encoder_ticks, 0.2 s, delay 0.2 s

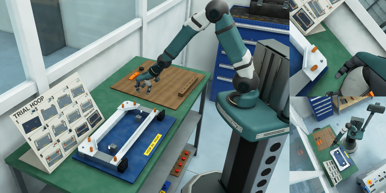R joints 44 25 122 -5 -6, 440 -345 936, -4 -5 -100, 78 -63 0, 21, tips 15 22 124, 16 71 125, 6 43 74. Torso joints 647. Base. Camera 817 875 1746, -25 -80 -55, -95 30 1
2543,2330,3442,1996,1985,21,15,22,124,16,71,125,6,43,74,647,0,0,2048

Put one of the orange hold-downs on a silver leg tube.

2644,2445,3251,2063,1909,20,15,22,124,15,72,125,6,44,74,647,0,0,2048
